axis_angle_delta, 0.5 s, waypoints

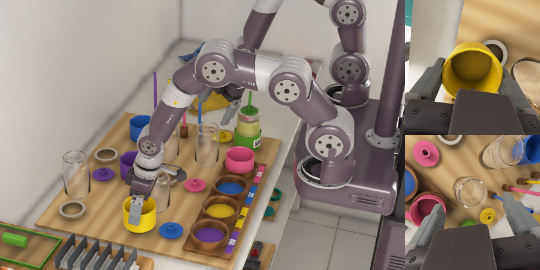R 429 -158 205, 37 3 -93, 80 -52 30, 94. L 516 231 105, 17 1 -98, 9 -100 0, 85. Base. Camera -24 1515 1211, 24 -81 -53, -96 -29 2

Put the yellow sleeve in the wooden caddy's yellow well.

right position: 14.5 -3.9 -2.3; rotation: -0.41 0.00 0.91 45.8
left position: -11.3 -4.4 0.0; rotation: 0.03 0.14 -0.99 5.7; gripper: 7.5
base: 0.0 0.0 0.0
